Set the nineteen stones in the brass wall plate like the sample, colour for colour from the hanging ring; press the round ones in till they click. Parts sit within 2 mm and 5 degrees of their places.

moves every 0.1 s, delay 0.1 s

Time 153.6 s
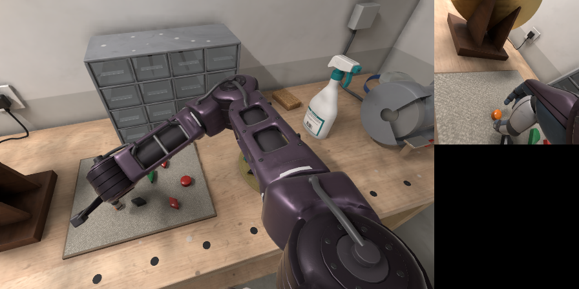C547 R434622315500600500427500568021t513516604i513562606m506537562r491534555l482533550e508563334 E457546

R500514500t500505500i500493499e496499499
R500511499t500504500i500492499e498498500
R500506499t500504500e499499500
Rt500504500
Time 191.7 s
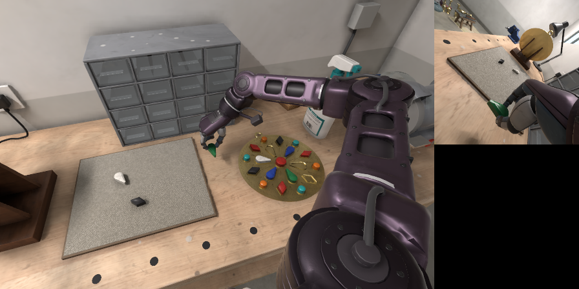C547 R497616357495600503406496467010t513523604i513554605m506538553r491534548l482534544e566558323 E457546

R570506518499503498500
R570509517498502497500
R564510514499499496500
R556511512499498496500
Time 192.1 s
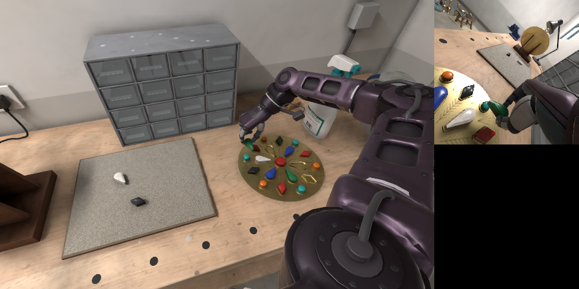C547 R525619364497600501405497470010t513523604i513554605m506538553r492535547l482535543e575558316 E457546

R541509509499497497500
R524508505499497498500
R511505502
R504502500500499499500
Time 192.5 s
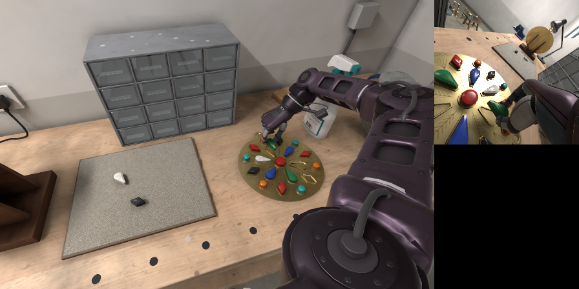C547 R540622367499600500406499467010t513523604i513554605m506538553r492535547l482535543e575558316 E457546

hold
hold
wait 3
R498500500
hold
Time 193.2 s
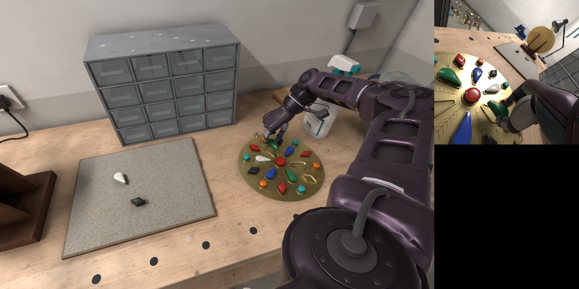C547 R541623367500600500406500466010t513523604i513554605m506538553r492535547l482535543e575558317 E457546

hold
hold
R499505498
R499511498
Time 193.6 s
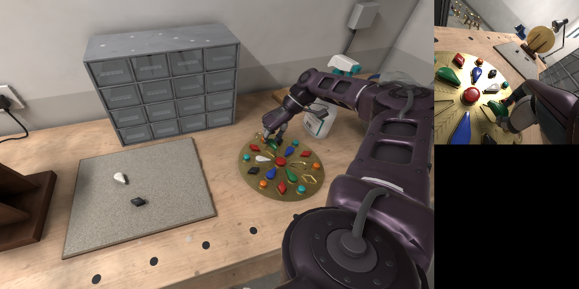C547 R541623368500600500406500466010t513523604i513554605m506538553r492535547l482535543e574558317 E457546

R500514499
R500512499
R499507500
R498503500
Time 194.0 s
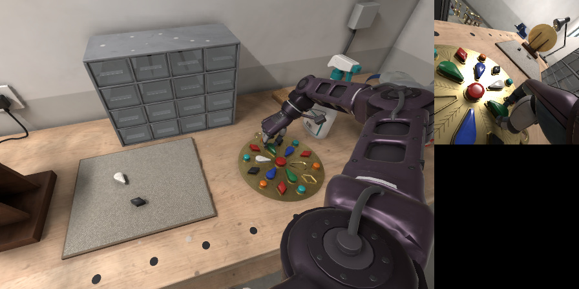C547 R541628367500600500406500466010t513524604i513554605m506538553r492535547l482535543e573559318 E457546

R499501499
R500501497
R500501498
R499501500
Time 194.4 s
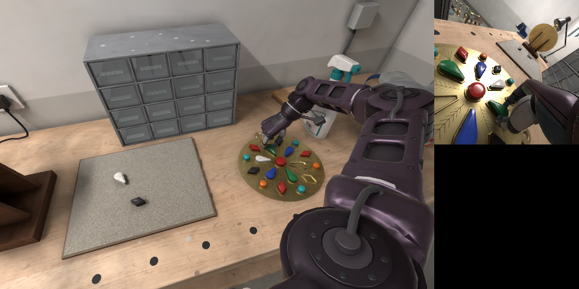C547 R541629367500600500406500466010t512524604i513554605m506538553r492535547l482535543e573560318 E457546

hold
hold
hold
R499499499t501507499i501492498
Rt500499500i500499500
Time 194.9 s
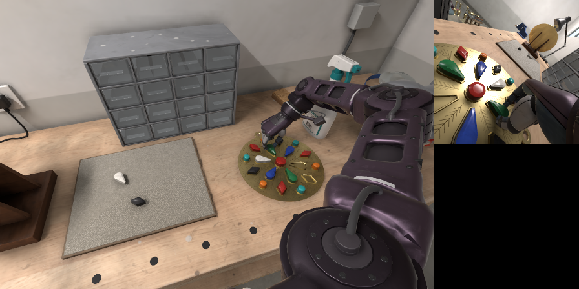C547 R541629368500600500406500466010t512523604i513554605m506538553r492535547l482535543e573560318 E457546

R499498500t500498500i500502500
R500497500t500496500i500504500
R500491499t500493500i500509500m500500502r500500501l500500501
R497484498m500500505l501498502
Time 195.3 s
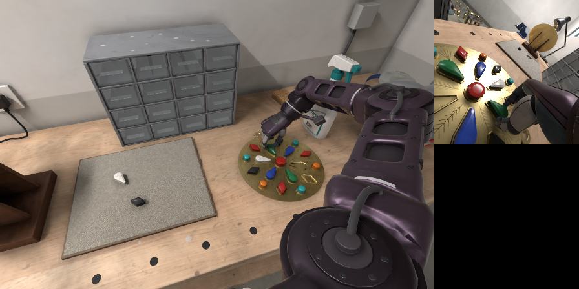C547 R541628367500600500406500466014t512521604i513556605m506538553r492535547l482535543e573560318 E457546

R483479493501498501500t500497500i500505500r500499505l500499504
R466478488501496501500m500500505r500499504l500499503
R449483481501493502500m500500504
R438488477501491503500m500499504r500500502l500500503
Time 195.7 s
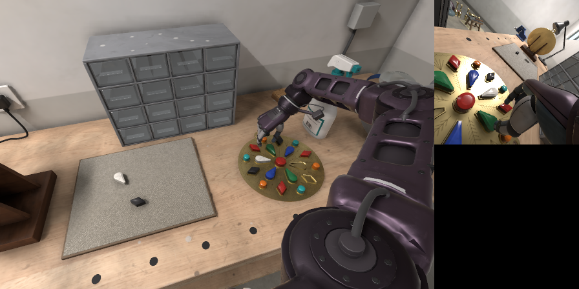C547 R535621365499600501407500464022t512516604i512563605m506538558r492534551l482533546e575558316 E457546

R432492474501488503500
R431493472502486503500r500500502
R432495470502484502500m500500501r500500502
R433496467501482502500l501500501
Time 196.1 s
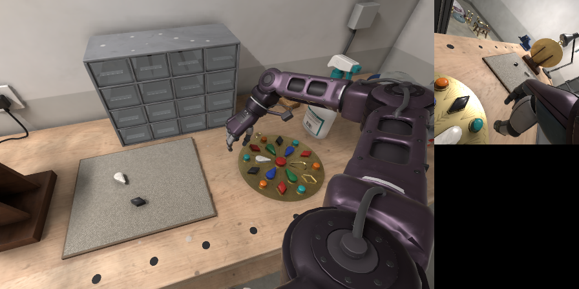C547 R510617356496600503413498450021t512516604i513563605m506537562r492534553l482533549e571558320 E457546

R434497465501481500500r500500502e462498524
R436499464500482499500e456494524
R438500462500483498500
R439504460499484498500
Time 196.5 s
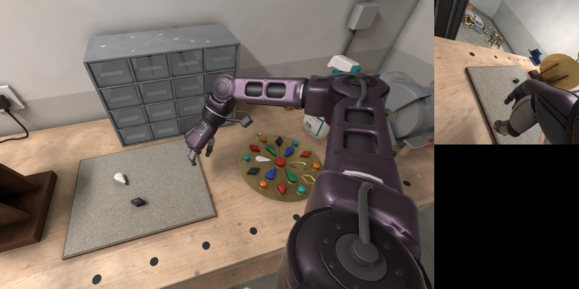C547 R484617343495600503428499430021t512516604i513563605m506537562r492534555l482533550e556559329 E457546

R440505460499486498500
R441508460499488498500
R448509463499490498500e444503507
R457509469499492499500e451502503
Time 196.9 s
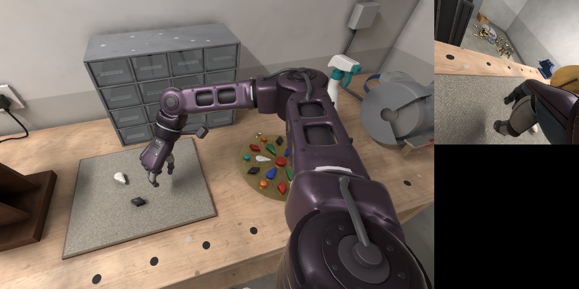C547 R460619327498600501444500417021t512516604i513563605m506537562r492534556l482533550e534560335 E457546

R470507479500495499500e466504500
R482506487500497500500e479505499
R492503493e493504499
Re497501500
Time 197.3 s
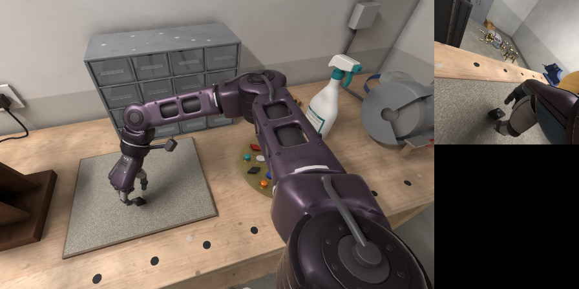C547 R447622318501600500451500413021t512516604i513563605m506537562r492534556l482533550e520562336 E457546

R500499499500500500500
hold
R500499499
hold
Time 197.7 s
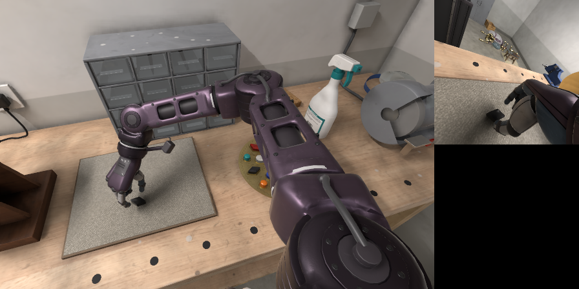C547 R446622318500600500451500413021t512516604i513563605m506537562r492534556l482533550e518561336 E457546

hold
R501500499
hold
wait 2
R500505498t500505500i500494500
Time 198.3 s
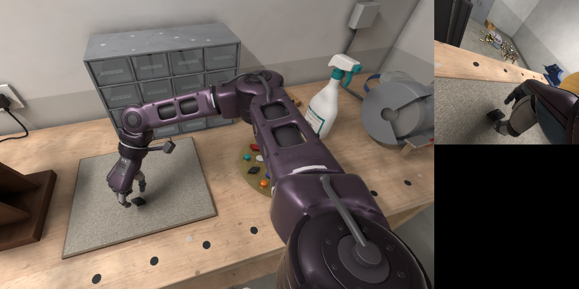C547 R446622318500600500451500413021t512516604i513563605m506537562r492534556l482533550e519561336 E457546

R500510499
R500512499i500494500
R500511499t500504500i500494500
Rt500504500i500494500
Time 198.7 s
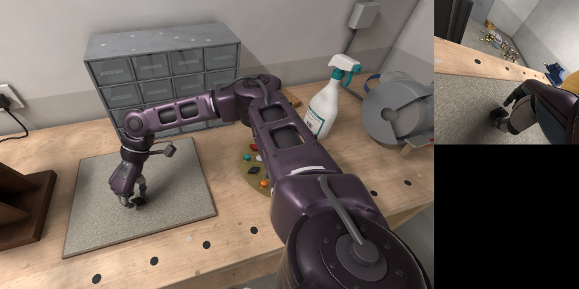C547 R447626318500600500451500413014t512520604i513557606m506537562r492534556l482533550e518563336 E457546

Ri500494500
Rt500504500i501494500
R500500499t501502500i501496499
Rt501508498i502491497m500500498r500500498l500500499
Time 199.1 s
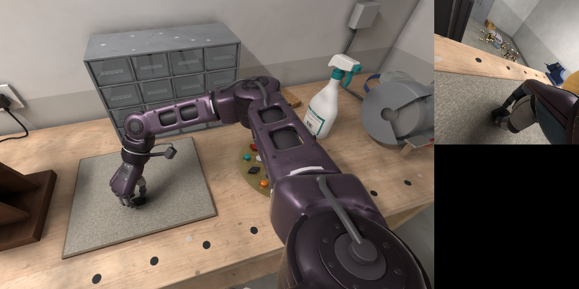C547 R447627318500600500451500413009t512523605i513553606m506537562r492534556l482533550e518564335 E457546

Rt501514496i502486495m500500497l500500498
Rt501515495i502485494r500500497
Rt501516495i502484494m500500497l501500498
Rm500500497r500500498l501500498
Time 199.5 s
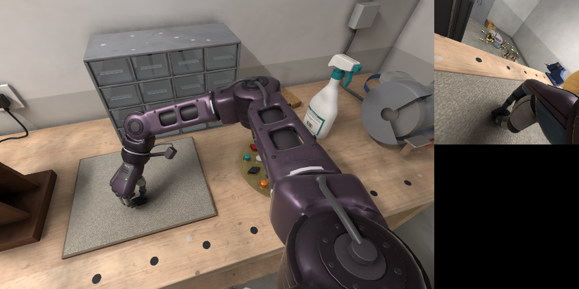C547 R447627318500600500451500413008t513524604i513551605m506537560r492534553l482533548e518564335 E457546

R500495498r500500498
R500486498m500500497r500500498l500500498
R508480504500503502500
R524479512499508504500m500500498r500500498l500500498
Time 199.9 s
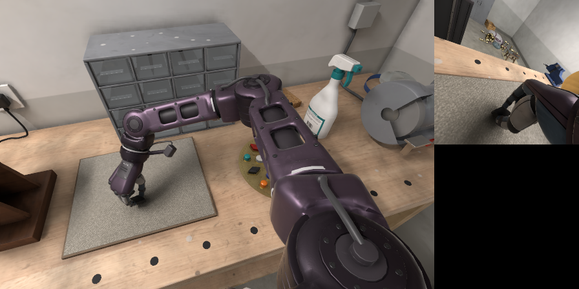C547 R447624318500600500451500413008t512524604i513551605m506537556r492534551l482533546e519563336 E457546

R542483519497511506500i503485495m500500498r500500498
R555487522496512508500e570496491
R562491521496512509500e574495484
R564493518497511508500t502515495m500501498r500501499l500501499
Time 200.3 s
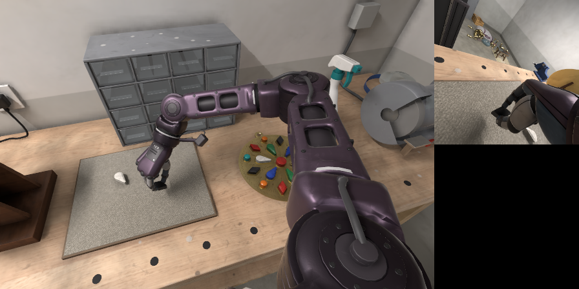C547 R463618326490599497439492421008t512524604i514551606m506537554r492534549l482533544e538562334 E457546

R567496515496511506500
R568496513496511505500
R571498511496511504500
R571498508497511502500t503515496r499501499l500501499
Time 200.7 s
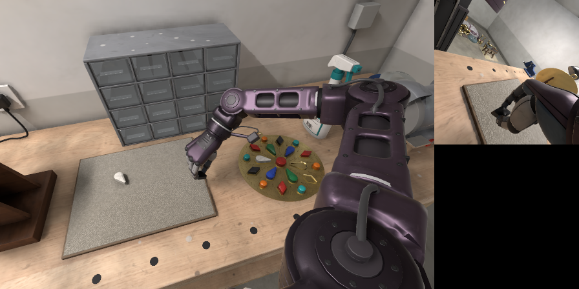C547 R490616332480598495429482432008t512524604i514552606m506538552r492534548l482534544e566560324 E457546

R571500506497511500500
R571501504498510498500
R572502503498510496500
R572503502499510494500e526493464
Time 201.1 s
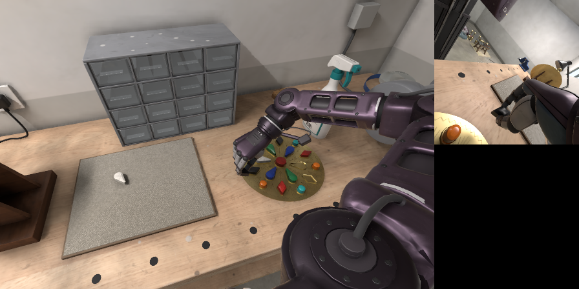C547 R518616334479598495420480444008t513524604i514552606m506538552r491535547l482535543e583555308 E457546

R571506502500510492500
R570508502501510489500
R565509503502508488500
R556510505502506488500
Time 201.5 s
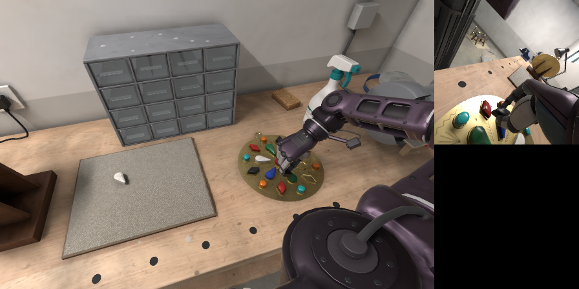C547 R547619335489599497411489456008t513524604i514552606m506538552r491535547l482535543e592552294 E457546

R543511505502504491500t504515495r500501499
R527510504501502494500
R514507503
R504503502500500498500
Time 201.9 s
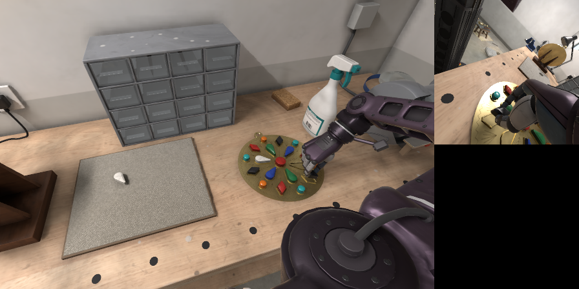C547 R563623337499600500408499461008t515524604i514552606m506538552r491536547l482535543e594551290 E457546

hold
hold
hold
Rt500515496i501484494
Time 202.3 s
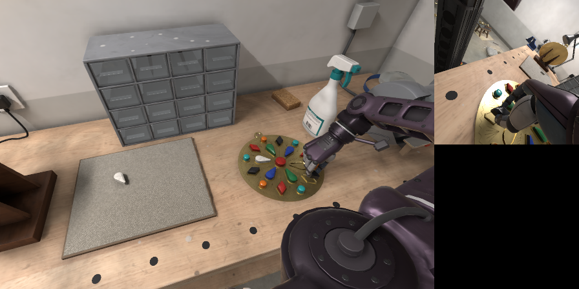C547 R564623337500600500408500461008t515524604i514552606m506538552r491536547l482535543e594551291 E457546

hold
R498499500
hold
R498500500
R498500500
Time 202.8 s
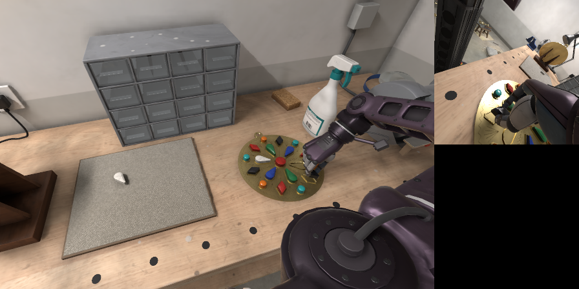C547 R564623337500600500408500461008t515524604i513552606m506538552r491536547l482535543e594551291 E457546

hold
hold
R499500499505496501500
R499502499509493501500
R500507499508494501500
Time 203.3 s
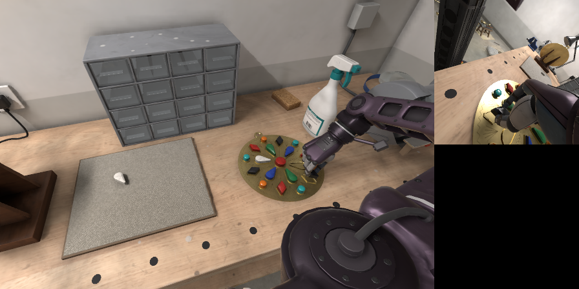C547 R564623338499600504409501458008t515524604i513552606m506538552r491536547l482535543e594551290 E457546

R500512499
R499512500t499515495
R499510500
R499505499
